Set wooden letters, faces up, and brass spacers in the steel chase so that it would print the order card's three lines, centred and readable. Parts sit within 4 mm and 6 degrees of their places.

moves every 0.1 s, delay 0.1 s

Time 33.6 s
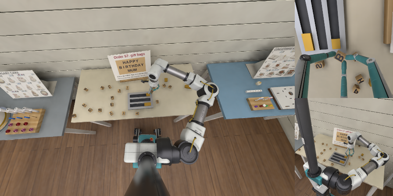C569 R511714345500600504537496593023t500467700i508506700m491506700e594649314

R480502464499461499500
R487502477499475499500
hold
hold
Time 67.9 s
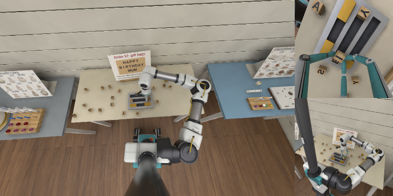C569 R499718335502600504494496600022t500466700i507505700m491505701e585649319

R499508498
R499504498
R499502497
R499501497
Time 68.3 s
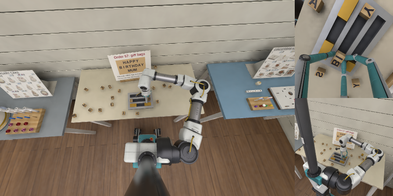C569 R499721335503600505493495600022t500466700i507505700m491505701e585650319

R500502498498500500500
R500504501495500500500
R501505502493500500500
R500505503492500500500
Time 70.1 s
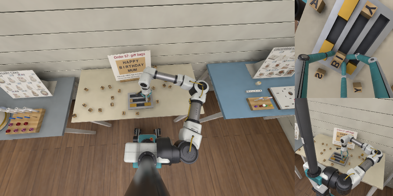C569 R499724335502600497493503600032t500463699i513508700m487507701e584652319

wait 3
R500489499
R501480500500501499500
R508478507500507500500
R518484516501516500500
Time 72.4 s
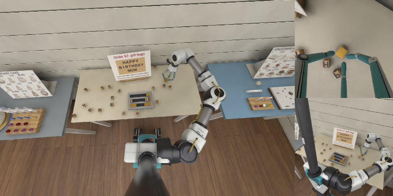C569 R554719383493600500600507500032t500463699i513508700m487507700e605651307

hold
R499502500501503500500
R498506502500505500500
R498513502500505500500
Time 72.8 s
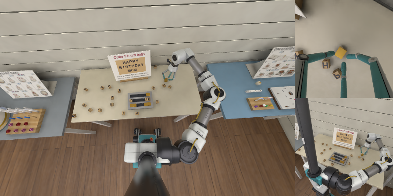C569 R554719383493600500600507499032t500463699i513508700m487507700e605651307

R498517501
R499518500
R500514499
hold
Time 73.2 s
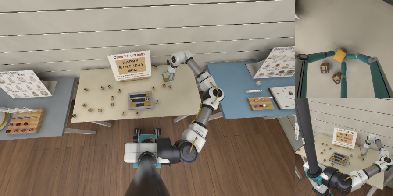C569 R554725384493600500600507495032t500463699i513508700m487507700e605654307

hold
R499500499
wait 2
Rt500507500i495497500m505497500
hold
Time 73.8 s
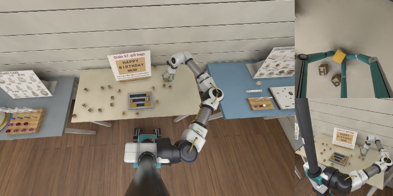C569 R554726384493600500600507495032t500463699i513508700m487507700e605655307

Ri495497500m505497500
Rt500506501i494496500m505497500
Ri495495499m505496500
Rt500508500i494494499m505495500
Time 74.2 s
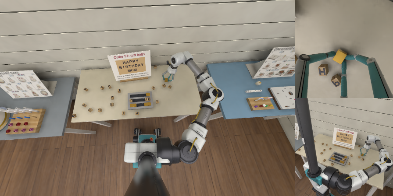C569 R554726384493600500600507495024t500466700i508506700m491506700e605655307

Rt500511498i493492497m506493498
Ri494491496m506492496
Rt500512498i496490497m504491497
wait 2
R499494499
R499488499
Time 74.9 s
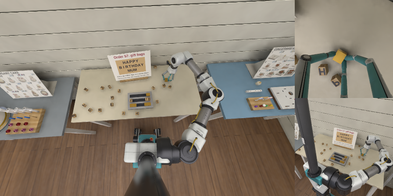C569 R554726384493600500600507495020t500466701i506504700m494504701e605655307

R499479499
R497472498500501500500
R489472493500505500500e499486500
R478476487500510499500
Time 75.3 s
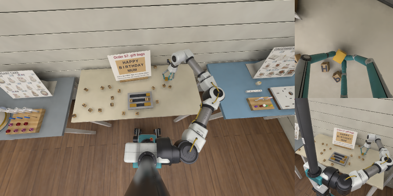C569 R553720384493600500600507494020t500466701i506504700m494504701e605652307

R462482479499517499500
R449488472498523499500
R441491467498527499500
R438494465497529499500
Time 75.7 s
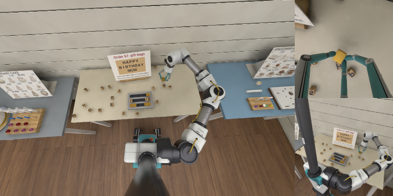C569 R540715377494600500596505472020t500466701i506504700m494504701e602648309

R438494464498529499500
R437495464498530499500
R437496465498530499500
R437497465498530499500
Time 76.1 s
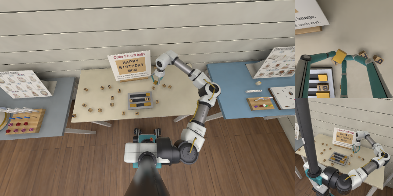C569 R520714366496600500582503443020t500466701i506504700m494504701e594647313

R437498465498530499500
R437499464498529499500e463494515
R437500464498529499500
R438501464498529499500
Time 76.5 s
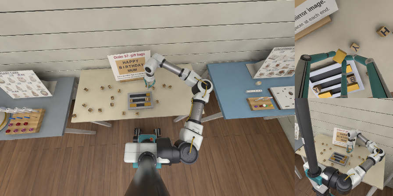C569 R501714356497600499560501420019t500466701i506504700m494504701e583645319

R438502464499530499500
R438503465499530499500
R437503465499530499500
R439503465499529499500
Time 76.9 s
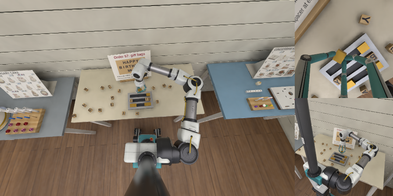C569 R481715346498600498531499405019t500466701i506504700m494504701e568644323

R447503470499525499500
R458502476500520499500
R474501485500513500500
R487500491
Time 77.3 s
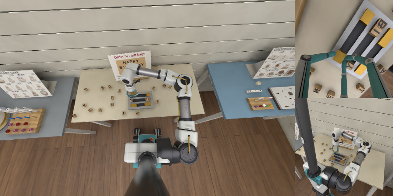C569 R468717339499600498509498400019t500466701i506504700m494504701e557644325

R495499496
hold
hold
R498505498500500499500
R498510498
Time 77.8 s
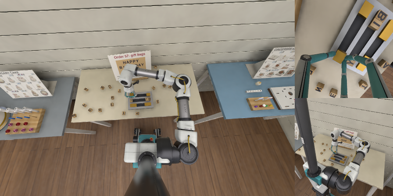C569 R466717337499600498505498400019t500466701i506504700m494504701e555644325

R498513498501500498500
R499512499
R499508499
R499504500
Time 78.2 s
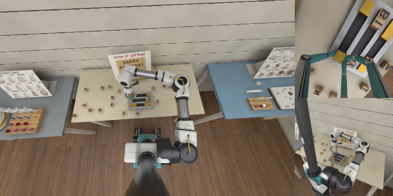C569 R466720337500600498505498400019t500466701i506504700m494504701e554646325

R499501501500500500500
R499500501
R498502499503500500500
R498503497505500500500
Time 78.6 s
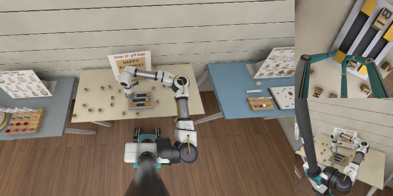C569 R466722338500600498505498400019t500466701i506504700m494504701e553646325

R497504496508500501500
R498503495508500501500
hold
hold
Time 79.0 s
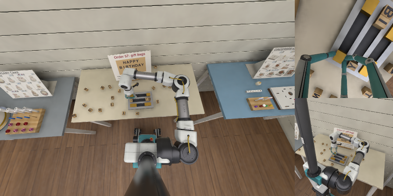C569 R465723337500600506505506400019t500466701i506504700m494504701e554645325

hold
hold
Rt500492500i505503500m495503500
Ri504502499m496502499
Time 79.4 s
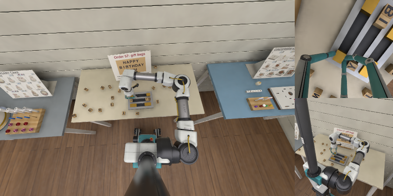C569 R465723337499600507505507400020t500466701i506504700m494504700e554645325

Rt500492500
Rt500495500i505503500m495503500
R499500499t500501499i504502500m496502500
Rt500504499
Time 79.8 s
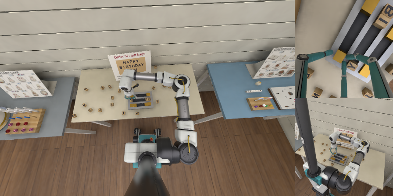C569 R465723337499600507505507400035t500457701i513508700m488507700e554645325

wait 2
Ri500500501
Rm499501501
hold
Rm499502501
Rm500502501
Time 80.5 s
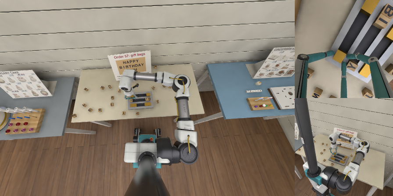C569 R465723337499600507505507400033t500461700i513508700m487508700e554645325

hold
R499494499m501502500
R499484499i500500499
R499475499499500499500m501501499
R499469500497500499500m500499499
R499473500495500499500t500501499m499499499
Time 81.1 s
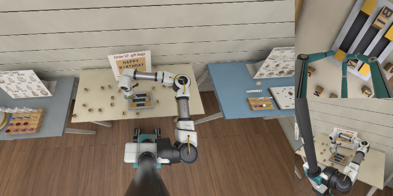C569 R465719337500600507505507400033t500461700i513507699m488509700e554642325

R499483500494500499500m499499500
R499492500495500500500
hold
hold
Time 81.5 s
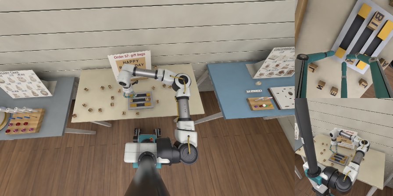C569 R465714337500600501505501400033t500462699i513508699m487508699e553641325

hold
R499499499 B501500500
B509496500
B522490500
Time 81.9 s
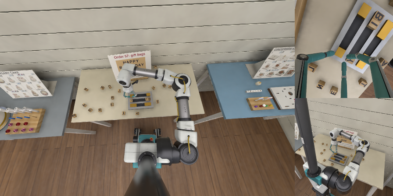C569 R465713337500600500505500400033t500462699i513508699m487508700e554642326

B536483500
B544479500
B545478500
R502498498500500500500 B538482500
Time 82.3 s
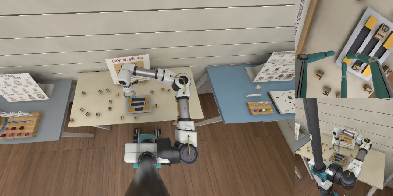C569 R466714337500600500505500400033t500462699i513508699m487508700e556642327

B524490500
hold
hold
hold
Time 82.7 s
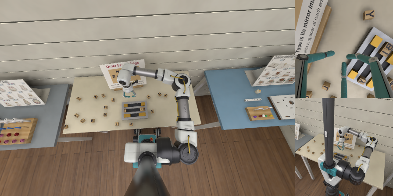C569 R463713337500600500505500400033t500462699i513508699m487508700e550641324

hold
hold
hold
hold
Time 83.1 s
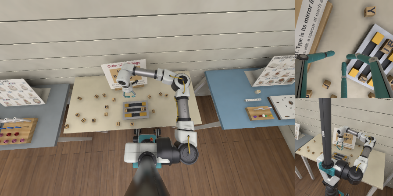C569 R465714337501600500505500400033t500462699i513508699m487508700e553642325

hold
hold
hold
R511499503501508500500
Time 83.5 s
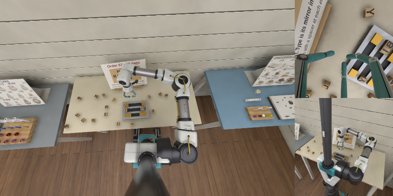C569 R465713337500600500505500400033t500462699i513508699m487508700e553642325

R525498509502518501500
R546497518503532502500
R561496525504542503500
R570497531504549504500
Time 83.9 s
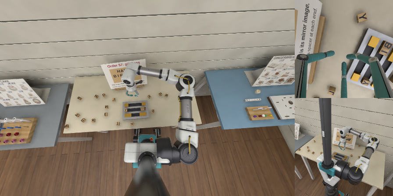C569 R477713342499600503478503402033t500462699i513508699m487508700e565641323

R572498535504552505500
R571499540504553506500
R568501544503553506500
R562502551503553507500
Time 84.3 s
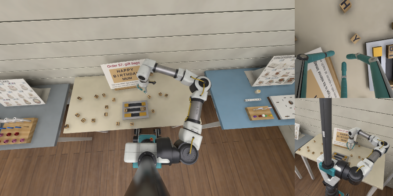C569 R499713354496599509428504430033t500462699i513508699m487508700e586641317

R555505557502551507500
R543506565502540505500
R530508571502527504500
R513508570501514502500
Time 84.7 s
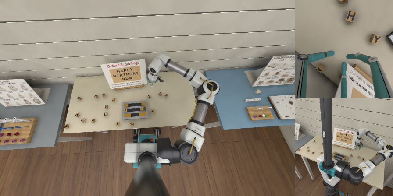C569 R514715373495599513404499471033t500462699i513508699m487508700e592644315

R499508566
R489507556
R483506546
R483505533
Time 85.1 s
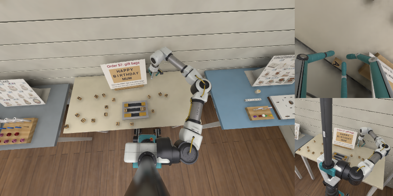C569 R515717391494599513403497477033t500462699i513508699m487508700e584646318

R486503523
R491501512
hold
hold
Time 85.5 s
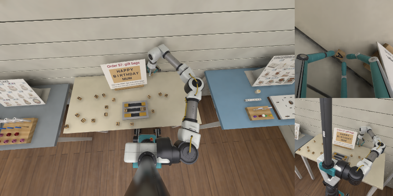C569 R511719399494599513403498476033t500462699i513508699m487508700e575648322

hold
hold
R496499502501502500500
R494499504501504500500
R494502504500504500500
